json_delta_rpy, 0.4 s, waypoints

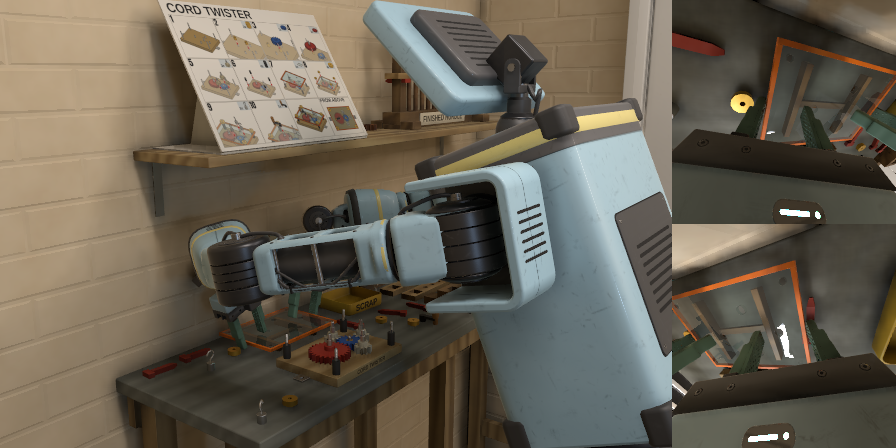R 611 -48 33, 0 26 -97, -1 -97 -26, 60. L 610 115 29, 0 -31 -95, 0 -95 31, 50. Base. Camera -363 1039 540, 61 -76 -21, -78 -63 -1

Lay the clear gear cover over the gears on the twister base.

{"right": {"position": {"x": -0.3, "y": 4.3, "z": 0.0}}, "left": {"position": {"x": -0.1, "y": -4.6, "z": 0.1}}, "base": {"forward": -0.1, "left": 0.1, "turn_left": 0.0}}
